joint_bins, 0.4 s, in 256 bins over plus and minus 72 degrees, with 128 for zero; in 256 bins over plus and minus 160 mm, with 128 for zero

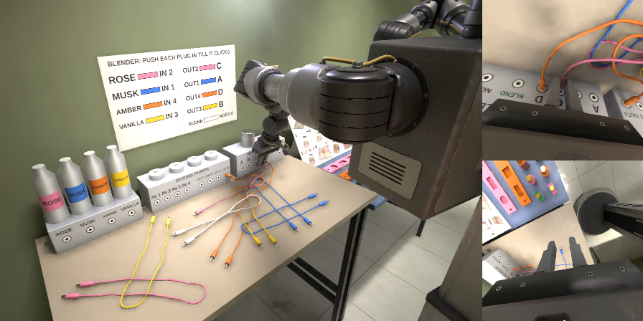R joints 115 25 -107 138 -70 11 -70, 371 -170 250, 0 0 -100, -100 -2 0, 26. L joints 87 -1 -123 62 -55 -9 -9, 661 82 49, 36 9 -93, -22 97 0, 11. Torso joints 800. Camera -246 603 590, 81 -38 -45, -44 -90 -2

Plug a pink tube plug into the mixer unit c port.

129 128 128 130 128 128 130 61 129 129 130 133 125 128 130 0 128
